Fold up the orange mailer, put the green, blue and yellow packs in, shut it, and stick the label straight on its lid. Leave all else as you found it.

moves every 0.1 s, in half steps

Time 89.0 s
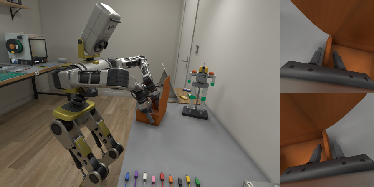C519 R528618464550585482466500406037e480543410 L545617514550585482467500406037e504547591

R492452504 L490422500
R489438504 L491396495
R490436502 L492382494
R492446504 L498378493e488454498
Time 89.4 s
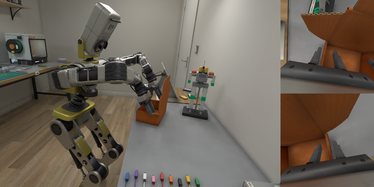C519 R526607464550585482466500406037e478536409 L543599514550584482467500406037e500541594

R493464502 L500390500
R497484500 L498412509
L495444512
L499476507
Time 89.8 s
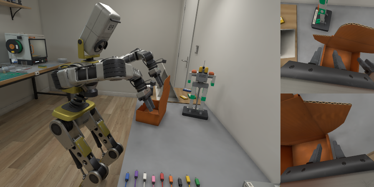C519 R525600465550585482466500406037e477533408 L543576515550585482466500406037e497535595

hold
hold
L500500500
R500498500 L500496500
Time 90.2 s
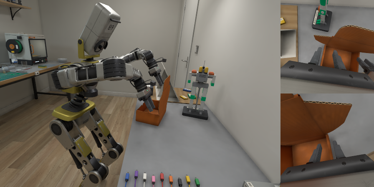C519 R525600465550585482466500406037e477533408 L543575515550585482467500406037e497535595

R500488500e499482502 L500486500e501484498
R500472500e499466502 L500474500e501468498
R500460500e500458500 L498462499e500458500
R500452500e498454499 L498452499e501454498
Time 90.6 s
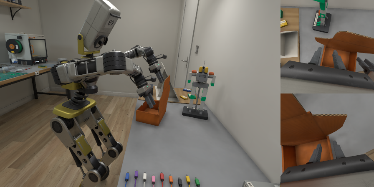C519 R525593465550585482466500406037e477527409 L543568515550585482467500406037e497529595

R500446500e497452497 L500444500e501452498
R500448500e498452499 L500448500e500454500
R500454500e498454499 L500454500e500456500
R500460500e500458500 L500460500e500458500
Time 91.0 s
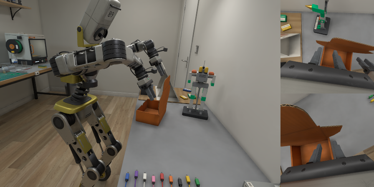C519 R525582465550585482466500406037e477516408 L543557515550585482467500406037e497519595

R500460500e500460500 L500460500e500458500
R500460500e500460500 L500460500e500458500
R500460500e500458500 L500460500e500458500
R500460500e500458500 L500460500e500458500
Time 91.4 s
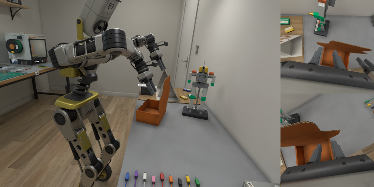C519 R525573465550585482466500406037e477507408 L543548515550585482467500406037e497509595

R500464500e500462500 L500464500e500460500
R500476500e503470500 L500476500e502468501
R500490500 L500490500
hold
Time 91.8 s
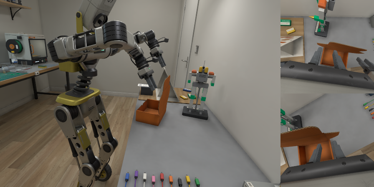C519 R525569465550585482466500406037e477501409 L543544515550585482467500406037e497503595

hold
hold
hold
hold
B500500496
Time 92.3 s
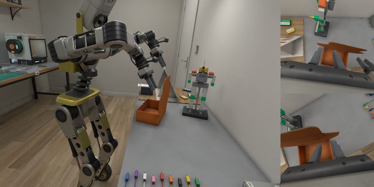C519 R525569465550585482466500406037e477501409 L543544515550585482466500406037e497503595

B500500489
R500500500 B500500481
B500500473
L501500498 B500500465
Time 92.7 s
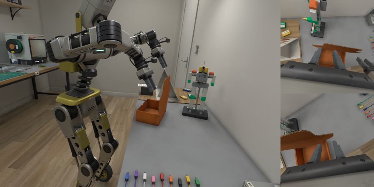C519 R523569458549585479460500408037e473501406 L544544507549585479460500408037e503503590

B500500458
R498500499 B500500452
B500500446
L498500499 B500500440
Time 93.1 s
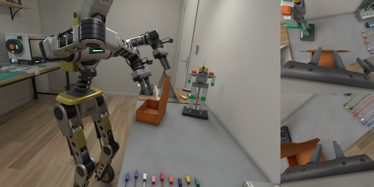C519 R516569442545585471446500416037e459501398 L544544487545585471447500415037e516503577

B500500435
R500500497 B500500431
B500500427
B500500423
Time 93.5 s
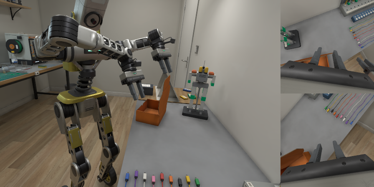C519 R502569422537585462429500429037e438501392 L540544459538585462429500429037e531503554

B500500421
B500500420
B500500419
B500500418
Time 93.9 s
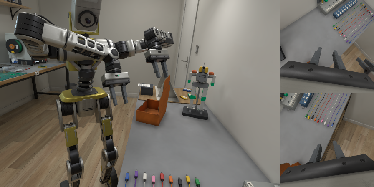C519 R482569403527585454414500449037e413501390 L528544430527585454414500449037e543503524

B500500419
B500500421
B500500423
B500500426
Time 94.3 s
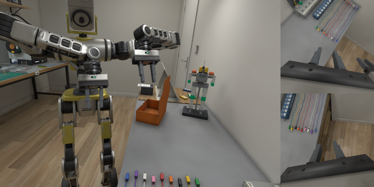C519 R458569390515585449404500471037e387501394 L509544406515585449404500471037e547503493

B500500429
B500500433
B500500439
B500500445
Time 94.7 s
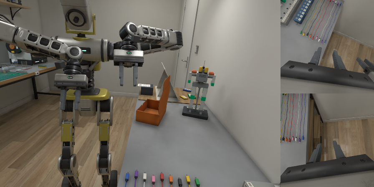C519 R437569384505585447400500491037e368501403 L490544390505585447400500491037e544503467

B500500450
R502500501 B500500457
B500500464
B500500471
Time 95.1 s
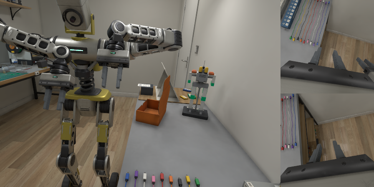C519 R423569383498585447400500504037e356501411 L476544381498585447400500503037e539503450

L502500501 B500500479
R503500500 B500500487
L503500500 B500500494
B496500499
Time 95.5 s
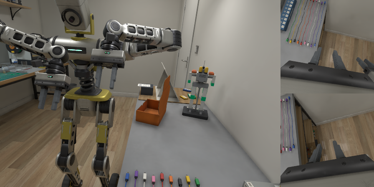C519 R420569383496585447400500507037e353501413 L473544379496585447400500507037e537503445

B489500501
L500498503 B480500500
L499498504500500500500 B471500500
L500498503 B463500500
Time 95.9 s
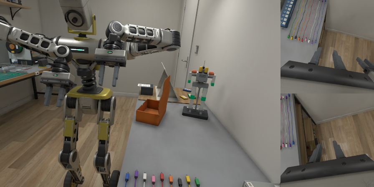C519 R420569391496585447400500507037e353501421 L474544387496585447400500507037e538503453

B456500500
B450500500
B444500500
B439500500
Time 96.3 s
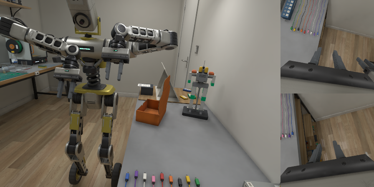C519 R422569416496585447400500507037e355501443 L475544412497585447400500507037e539503475

B436500500
B434500500
B432500501
B431500501
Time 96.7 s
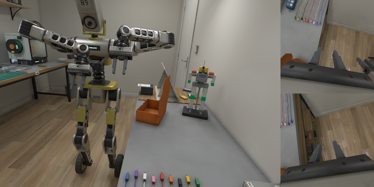C519 R424569442496585447400500507037e357501472 L477544438497585447400500506037e541503504

B431500500
B433500500
B436500500
B440500500
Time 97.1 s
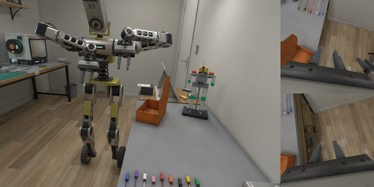C519 R426569475496585447400500507037e359501502 L479544472497585447400500506037e543503534

B445500500
B451500501
B457500501
B464500500
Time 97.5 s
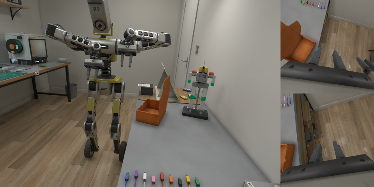C519 R427569496496585447400500507037e360501524 L481544493497585447400500506037e545503556

B472500500
B481500500
B489500500
B496500502
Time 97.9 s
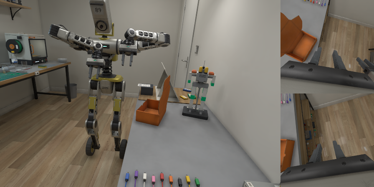C519 R428569504496585447400500507037e361501534 L481544500497585447400500506037e545503566

B500500511
B501500525
R503500500 B500500539
R503498503500498500500 L503500503 B499500551
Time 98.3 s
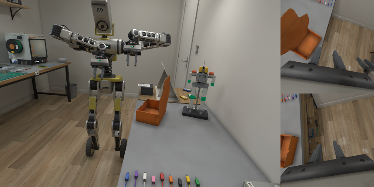C519 R438569504501585447400500497037e367501529 L491544505501585447400500497037e548503574

R502498501 B499500560
B500500567
B500500571
R502500501 L502500501 B500500572
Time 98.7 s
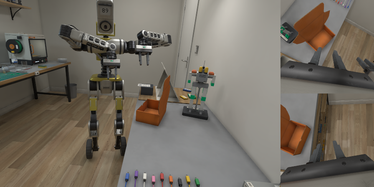C519 R458569508511585448402500479037e385501519 L510544519511585448402500479037e554503600

R502500501 B500500569
B500500563
B500500554
L498500499 B500500544
